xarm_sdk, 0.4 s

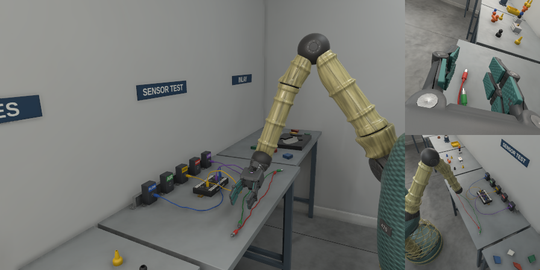R 625 -160 114, 41 82 -39, 89 -45 1, 54. Base. Camera 666 799 590, 9 -97 -23, -100 -9 -4
arm.set_servo_cartesian([624.7, -159.7, 113.9, 178.5, -66.8, 64.9])
arm.set_gripper_position(413)
base.move(0.0, 0.0, 0.0)

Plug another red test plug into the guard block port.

arm.set_servo_cartesian([635.5, -133.2, 87.8, 178.3, -70.0, 64.4])
